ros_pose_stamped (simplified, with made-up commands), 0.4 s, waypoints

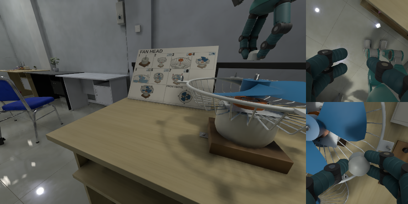R 460 -312 218, 0 -1 -100, 98 -21 0, 20, tips 0 -18 145, 12 18 146, -12 19 146. L 351 254 295, 0 0 -100, 1 -100 0, 25, tips 0 22 145, 12 -21 146, -12 -21 146. Base. Camera 188 -11 195, 93 -11 -34, -12 -99 0
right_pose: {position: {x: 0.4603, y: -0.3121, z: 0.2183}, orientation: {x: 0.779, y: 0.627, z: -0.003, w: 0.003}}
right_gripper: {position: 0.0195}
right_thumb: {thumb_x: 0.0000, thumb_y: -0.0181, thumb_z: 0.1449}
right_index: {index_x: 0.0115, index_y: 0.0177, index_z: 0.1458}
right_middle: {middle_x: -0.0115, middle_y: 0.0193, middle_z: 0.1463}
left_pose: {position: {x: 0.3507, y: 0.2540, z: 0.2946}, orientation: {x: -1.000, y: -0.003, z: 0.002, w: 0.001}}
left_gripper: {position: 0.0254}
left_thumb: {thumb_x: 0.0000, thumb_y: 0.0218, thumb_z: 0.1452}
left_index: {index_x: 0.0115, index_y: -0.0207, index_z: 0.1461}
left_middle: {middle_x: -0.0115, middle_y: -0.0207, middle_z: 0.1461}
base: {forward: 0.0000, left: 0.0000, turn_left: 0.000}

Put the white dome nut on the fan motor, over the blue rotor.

right_pose: {position: {x: 0.4098, y: -0.2723, z: 0.2124}, orientation: {x: 0.481, y: 0.877, z: -0.002, w: 0.001}}
right_gripper: {position: 0.0046}
right_thumb: {thumb_x: 0.0000, thumb_y: 0.0008, thumb_z: 0.1369}
right_index: {index_x: 0.0115, index_y: 0.0043, index_z: 0.1411}
right_middle: {middle_x: -0.0115, middle_y: 0.0026, middle_z: 0.1406}
left_pose: {position: {x: 0.3507, y: 0.2540, z: 0.2944}, orientation: {x: -1.000, y: -0.003, z: 0.002, w: 0.001}}
left_gripper: {position: 0.0255}
left_thumb: {thumb_x: 0.0000, thumb_y: 0.0211, thumb_z: 0.1458}
left_index: {index_x: 0.0115, index_y: -0.0208, index_z: 0.1460}
left_middle: {middle_x: -0.0115, middle_y: -0.0208, middle_z: 0.1461}
